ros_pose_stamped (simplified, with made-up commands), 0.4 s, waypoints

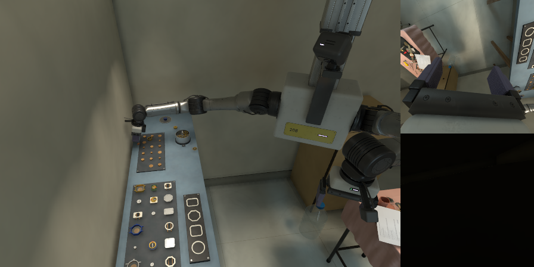R 180 -896 51, 12 -22 -97, -88 -48 0, 25. L 580 62 386, 0 0 -100, 0 -100 0, 94. Camera 1078 -129 914, -74 -30 -60, -36 93 -1
right_pose: {position: {x: 0.1800, y: -0.8956, z: 0.0512}, orientation: {x: 0.853, y: -0.507, z: 0.110, w: 0.064}}
right_gripper: {position: 0.0249}
left_pose: {position: {x: 0.5799, y: 0.0618, z: 0.3858}, orientation: {x: -1.000, y: -0.001, z: 0.000, w: 0.000}}
left_gripper: {position: 0.0940}

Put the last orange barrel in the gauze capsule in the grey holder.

right_pose: {position: {x: 0.1809, y: -0.8996, z: 0.0235}, orientation: {x: 0.853, y: -0.506, z: 0.111, w: 0.065}}
left_pose: {position: {x: 0.5801, y: 0.0617, z: 0.3860}, orientation: {x: -1.000, y: 0.000, z: 0.000, w: 0.000}}
